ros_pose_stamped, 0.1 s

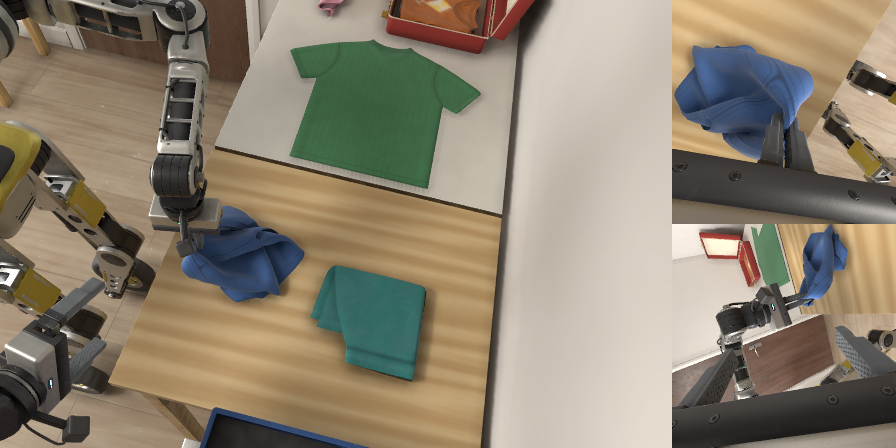R 402 -254 1106, 16 89 -42, -7 -41 -91, 110. L 434 -26 934, 0 -1 -100, -98 -18 0, 4. Base. Camera 729 -440 1836, -5 50 -86, 97 23 8
right_pose: {position: {x: 0.4020, y: -0.2541, z: 1.1062}, orientation: {x: -0.839, y: 0.072, z: -0.048, w: 0.537}}
right_gripper: {position: 0.1100}
left_pose: {position: {x: 0.4341, y: -0.0262, z: 0.9336}, orientation: {x: 0.769, y: -0.639, z: 0.004, w: 0.001}}
left_gripper: {position: 0.0043}
base: {forward: 0.0000, left: 0.0000, turn_left: 0.000}

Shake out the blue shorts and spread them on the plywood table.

right_pose: {position: {x: 0.4021, y: -0.2537, z: 1.1059}, orientation: {x: -0.839, y: 0.072, z: -0.048, w: 0.537}}
left_pose: {position: {x: 0.4345, y: -0.0253, z: 0.9386}, orientation: {x: 0.766, y: -0.643, z: -0.001, w: 0.002}}
left_gripper: {position: 0.0000}
base: {forward: 0.0002, left: 0.0000, turn_left: 0.000}
